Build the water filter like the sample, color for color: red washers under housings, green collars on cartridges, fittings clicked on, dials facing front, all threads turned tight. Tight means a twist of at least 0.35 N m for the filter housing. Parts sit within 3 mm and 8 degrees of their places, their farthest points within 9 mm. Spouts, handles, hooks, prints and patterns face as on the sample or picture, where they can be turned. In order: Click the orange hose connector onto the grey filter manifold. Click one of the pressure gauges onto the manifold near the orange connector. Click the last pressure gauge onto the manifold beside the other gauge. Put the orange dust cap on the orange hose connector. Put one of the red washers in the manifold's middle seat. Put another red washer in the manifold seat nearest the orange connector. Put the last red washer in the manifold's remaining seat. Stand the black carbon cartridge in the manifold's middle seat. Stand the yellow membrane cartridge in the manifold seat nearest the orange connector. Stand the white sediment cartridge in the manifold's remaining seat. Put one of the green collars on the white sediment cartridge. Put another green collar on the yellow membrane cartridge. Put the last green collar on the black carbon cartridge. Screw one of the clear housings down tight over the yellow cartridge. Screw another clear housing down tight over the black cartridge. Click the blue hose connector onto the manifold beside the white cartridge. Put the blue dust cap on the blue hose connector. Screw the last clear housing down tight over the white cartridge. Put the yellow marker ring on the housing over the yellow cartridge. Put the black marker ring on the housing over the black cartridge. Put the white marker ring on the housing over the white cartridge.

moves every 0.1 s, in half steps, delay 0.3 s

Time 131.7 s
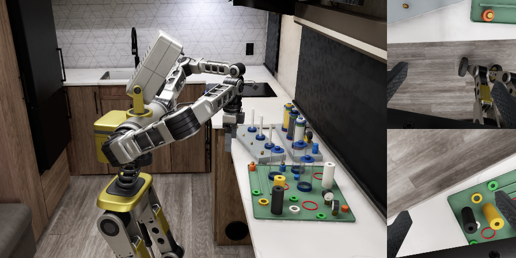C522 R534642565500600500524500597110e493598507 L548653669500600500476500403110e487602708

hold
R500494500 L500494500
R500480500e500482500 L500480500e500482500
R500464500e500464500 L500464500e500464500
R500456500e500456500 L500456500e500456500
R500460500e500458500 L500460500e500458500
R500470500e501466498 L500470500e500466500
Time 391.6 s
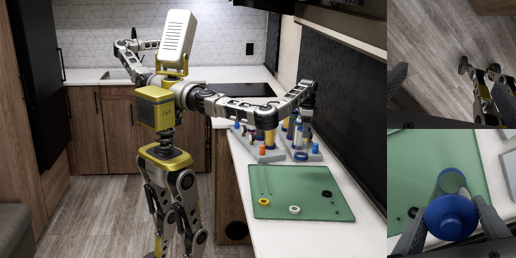C522 R618658635500600499510501599058e572621587 L464642799500600500568500427110e399591769

R487446594501468498500e534466569
R485448594500468500500e530468574
R482446595500468500500
R480450596500466500500e519460577
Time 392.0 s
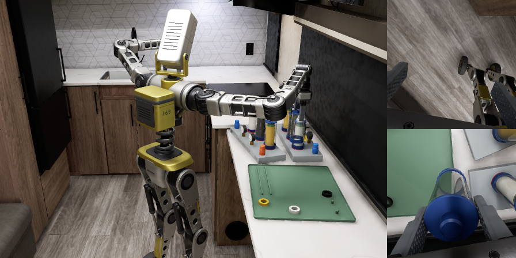C522 R616646656500600500485500599058e580615601 L464642799500600500568500427110e399591769

R475454597502466501500e507442573
R473462598502466501500e499438573
R470474600501464498500e498454577
R465486602501462498500e499472581
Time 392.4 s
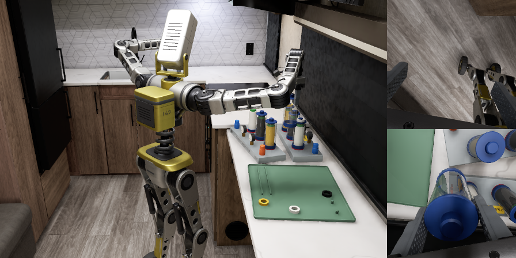C522 R612635676500600499461500592058e584605618 L464642799500600500568500427110e399591769

R462496601500462500500
R460500601500462500500
R455500601500462500500
R453500601500464500500
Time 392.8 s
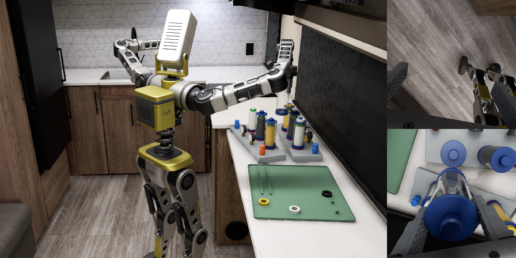C522 R605630698500600500438500578058e584598636 L464642799500600500568500427110e399591769

R450500598502464501500
R447508595502462501500
R446516590501462498500
R448526583501466498500
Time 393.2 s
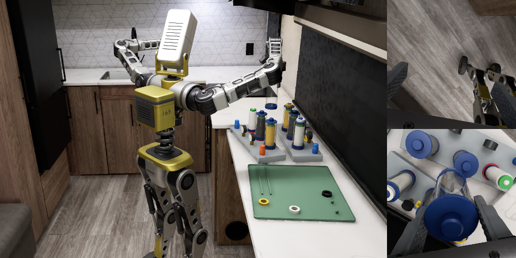C522 R595630720500600499419500558058e580597655 L464642799500600500569500427110e399591769

R454532570502472501500
R466530552502480501500
R478522531500486500500
R487512517
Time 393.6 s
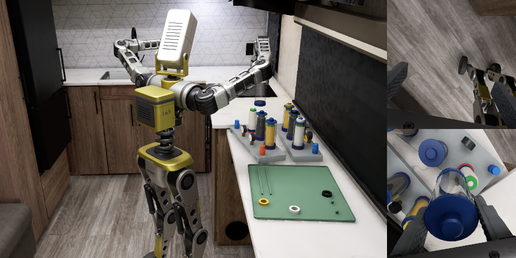C522 R584635739500600500406501534058e573599671 L464642799500600500568500427110e399591769

hold
hold
hold
hold
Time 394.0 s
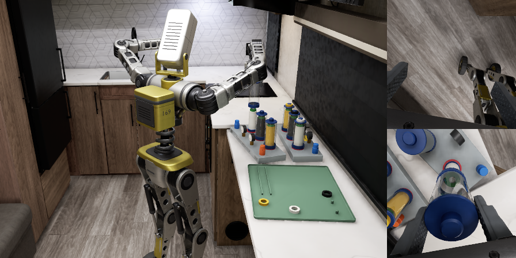C522 R579639745500600500403500526058e571601675 L464642799500600500568500427110e399591769

R500514500
R501530498
R501550498500498500500e513518491
R500562500e514522489
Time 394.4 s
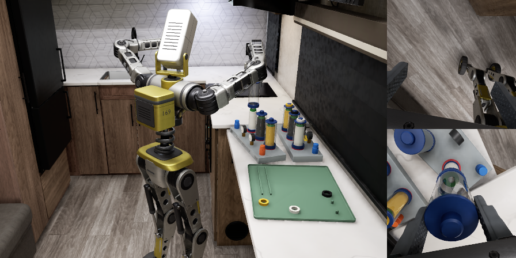C522 R579640745500600500404500526058e571601675 L464642799500600500568500427110e399591769

R498576499
R500582500
R500582500
R500572500
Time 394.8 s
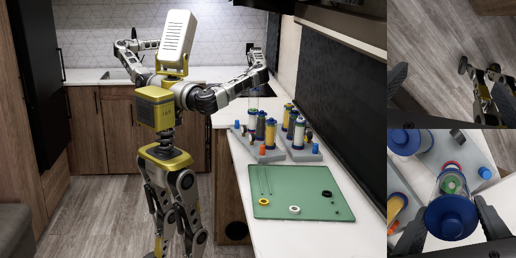C522 R579653745500600500403500526058e574606673 L464642799500600500568500427110e399591769

R500554500
R500536500
R500524500
R500518500
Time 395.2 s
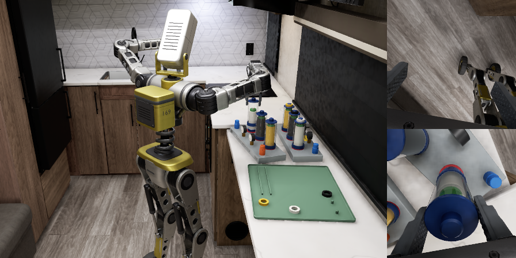C522 R579668745500600500403500526058e576614673 L464642799500600500569500427110e399591769

R500510500
hold
hold
R501500502
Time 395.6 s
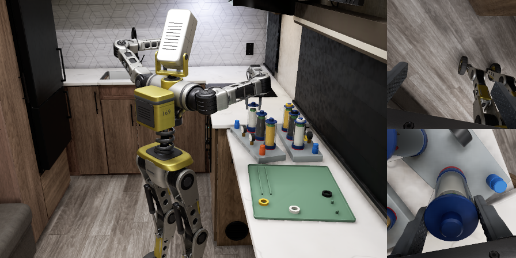C522 R579672744500600500403500526058e577615673 L464642799500600500568500427110e399591769

hold
hold
hold
R500500500
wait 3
R499504502500546500507
R501506502500592500500
R501506502500612500500
R502506501500612500500
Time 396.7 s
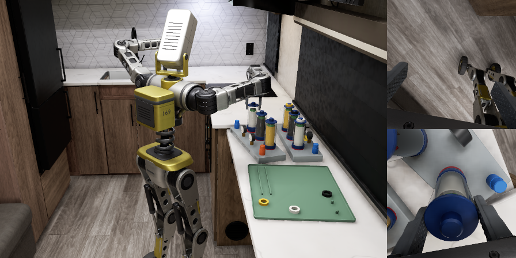C522 R579672744500600500404500529058e577615672 L464642799500600500569500427110e399591769

R502506501500612500500
R502506501500614500500
R502506501500614500500
R502506501500614500500
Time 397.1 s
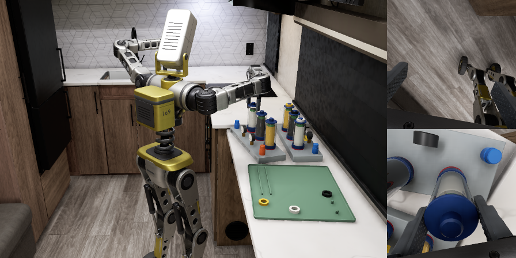C522 R579672744500600500454500589058e577615673 L464642799500600500568500427110e399591769

R502506501500614500500e498488499
R502506501500612500500
R502506499500612500500
R502506499500614500500
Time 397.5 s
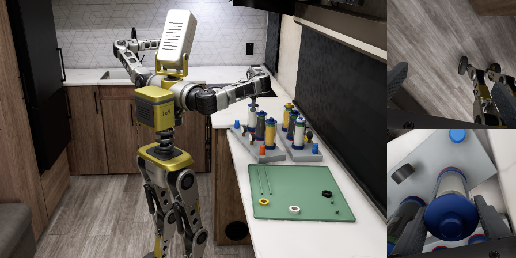C522 R579672744500600500535500594058e576613673 L464642799500600500568500427110e399591769

R502506499500614500500
R502506499500614500500
R501506498500614500500
R501506498500612500500
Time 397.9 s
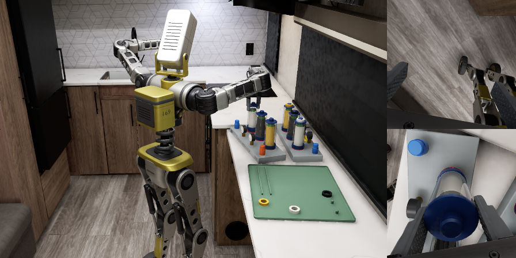C522 R579672744500600500593500538058e576612672 L464642799500600500569500427110e399591769

R501506498500612500500
R501506498500614500500
R501506498500614500500
R500506500500612500500
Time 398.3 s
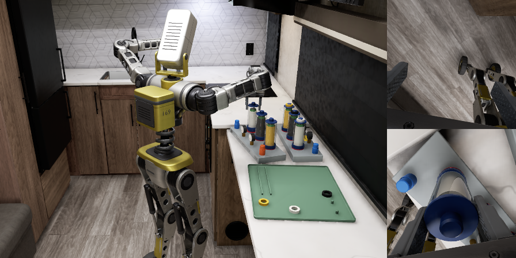C522 R579672744500600500590500457058e576611672 L464642799500600500569500427110e399591769

R500504500500612500500e495486503
R500504500500614500500
R500504500499614502500
R500504500500612500500
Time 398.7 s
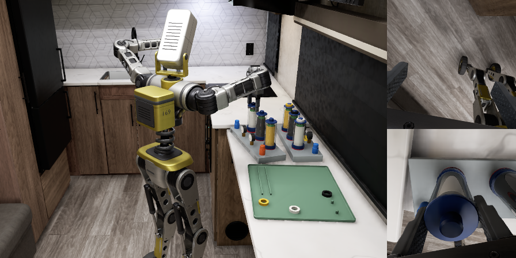C522 R579672744500600500530500405058e575609673 L464642799500600500568500427110e399591769

R500504500500612500500
R500504500500612500500
R500504500500612500500
R500504500500604500500
